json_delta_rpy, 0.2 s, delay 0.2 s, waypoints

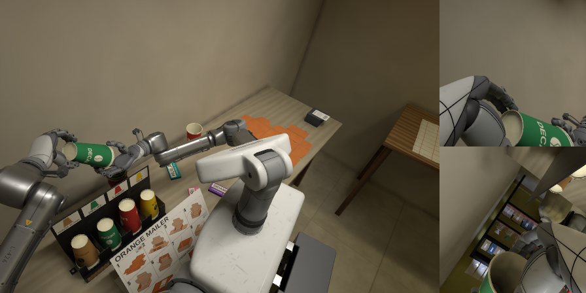R 607 -79 467, 17 68 71, 9 71 -70, 75, tips 11 7 134, 25 98 136, 6 97 136, -12 95 131. L 608 13 557, 8 -63 -77, -73 49 -48, 58, tips 12 -12 134, 26 -86 135, 7 -87 135, -11 -44 71. Base. Camera 17 325 1164, 28 -67 -69, -87 -48 12

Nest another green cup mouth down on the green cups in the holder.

{"right": {"position": {"x": -0.5, "y": -0.2, "z": 0.1}, "grip": 0.58, "thumb": {"thumb_x": -1.0, "thumb_y": 3.8, "thumb_z": 0.0}, "index": {"index_x": -0.1, "index_y": 0.0, "index_z": 0.0}, "middle": {"middle_x": -0.2, "middle_y": -3.2, "middle_z": -0.1}, "ring": {"ring_x": 0.0, "ring_y": -0.7, "ring_z": 0.0}}, "left": {"position": {"x": -1.2, "y": -3.8, "z": -2.9}, "grip": 0.39, "thumb": {"thumb_x": 0.3, "thumb_y": -7.0, "thumb_z": 0.1}, "index": {"index_x": 0.0, "index_y": 5.0, "index_z": 0.0}, "middle": {"middle_x": 0.0, "middle_y": 5.0, "middle_z": 0.0}, "ring": {"ring_x": 0.0, "ring_y": 0.0, "ring_z": -3.0}}, "base": {"forward": 0.0, "left": 0.1, "turn_left": 0.0}}
